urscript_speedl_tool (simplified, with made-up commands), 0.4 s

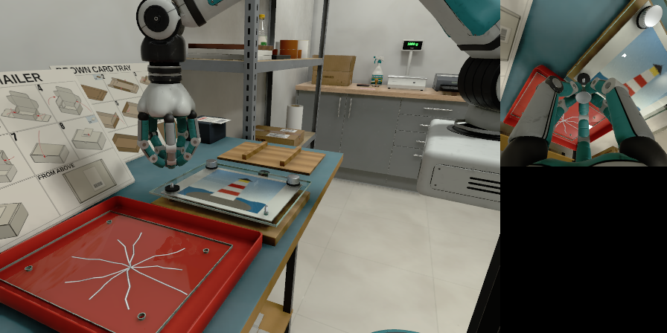R -153 206 597, 0 100 0, 80 0 -61, 21, tips 0 -18 145, 17 -5 146, 11 15 145, -11 15 145, -17 -6 146. Base. Camera 315, 1 34 94, 100 -3 0

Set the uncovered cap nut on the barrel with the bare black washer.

speedl(in_tool([0.002, -0.004, 0.083, 0.00, 0.00, -0.03]), a=5)
rq_move(246)
set_thumb([0.000, 0.000, 0.000])
set_index([0.000, 0.000, 0.000])
set_middle([0.000, 0.000, 0.000])
set_ring([0.000, 0.000, 0.000])
set_little([0.000, 0.000, 0.000])
set_base([0.000, 0.000, 0.000])
